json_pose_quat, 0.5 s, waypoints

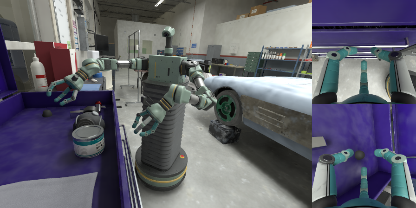R 808 -227 188, 78 -15 -60, 13 -91 40, 58, tips 0 -37 147, 32 19 147, -32 19 147. L 702 175 94, 50 -52 -69, -38 -85 36, 38, tips 0 27 147, 23 -14 146, -23 -14 146. Camera 1188 506 427, -84 -43 -33, -47 88 5
{"right": {"position": [0.808, -0.227, 0.188], "rotation": [0.156, 0.883, 0.149, 0.417], "gripper": 0.058, "thumb": [0.000, -0.037, 0.147], "index": [0.032, 0.019, 0.147], "middle": [-0.032, 0.019, 0.147]}, "left": {"position": [0.702, 0.175, 0.094], "rotation": [0.242, 0.911, -0.126, 0.310], "gripper": 0.038, "thumb": [0.000, 0.027, 0.147], "index": [0.023, -0.014, 0.146], "middle": [-0.023, -0.014, 0.146]}}

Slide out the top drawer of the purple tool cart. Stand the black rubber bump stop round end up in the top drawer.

{"right": {"position": [0.835, -0.244, 0.164], "rotation": [0.145, 0.886, 0.161, 0.410], "gripper": 0.059}, "left": {"position": [0.721, 0.155, 0.065], "rotation": [0.239, 0.913, -0.122, 0.307], "index": [0.024, -0.013, 0.147], "middle": [-0.024, -0.013, 0.147]}}
